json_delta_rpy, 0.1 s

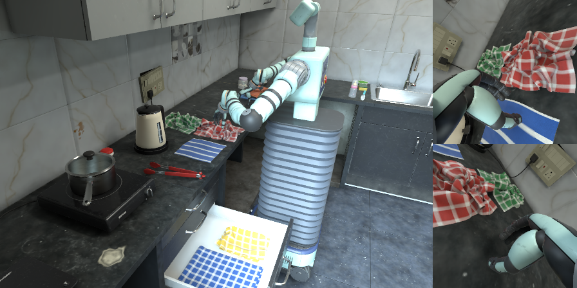R 377 -175 940, 0 0 -100, 94 34 0, 35, tips 13 15 104, 18 63 106, 3 63 105. L 378 204 941, 0 0 -100, -81 58 0, 36, tips 12 -15 105, 18 -63 105, 3 -63 105. Base. Camera -199 1626 1597, 34 -82 -45, -92 -40 2

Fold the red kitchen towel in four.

{"right": {"position": {"x": -7.0, "y": 17.1, "z": -4.8}, "rotation": {"roll": 0.0, "pitch": 0.0, "yaw": 0.7}}, "left": {"position": {"x": -7.2, "y": -12.1, "z": -5.3}, "rotation": {"roll": 0.0, "pitch": 0.0, "yaw": 0.3}}}
